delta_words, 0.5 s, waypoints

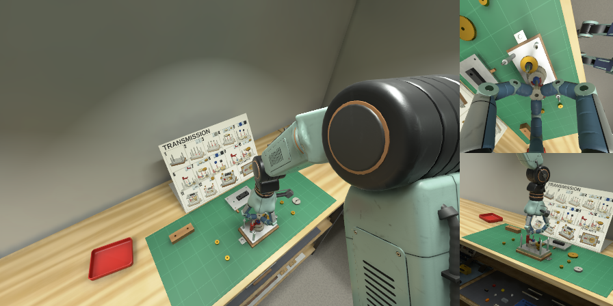R 103 629 374, -1 100 0, -33 0 -94, 16, tips 0 -15 132, 14 8 132, -14 8 132. Base. Camera 725, 0 66 75, 100 0 0

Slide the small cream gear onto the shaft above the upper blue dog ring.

R right 1 down 8 away 1 tipright 1 close 15t500507496i490494493m511495493 B500500500
